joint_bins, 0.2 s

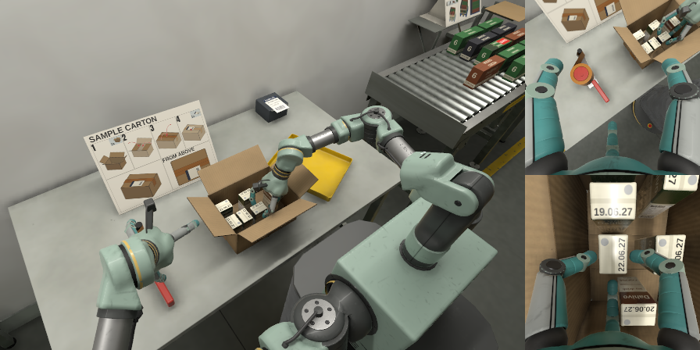R joints 89 27 -104 100 -105 64 -95, 486 -17 93, 1 36 -93, 86 -48 -18, 55, tips 0 -34 147, 32 18 147, -31 18 146. L joints 74 92 -46 127 -100 85 -81, 401 357 346, 52 -37 -77, -19 -93 32, 142, tips 0 82 147, 71 -41 147, -71 -41 147. Torso joints 358. Base. Camera -22 440 1015, 51 -44 -74, -60 -80 6

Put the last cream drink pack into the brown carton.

128 128 128 128 128 128 128 93 128 128 128 128 128 128 128 128 128 128 128 128 128 128 128 128 255 128 128 128 128 128 128 128 128 128 128 128 128 128
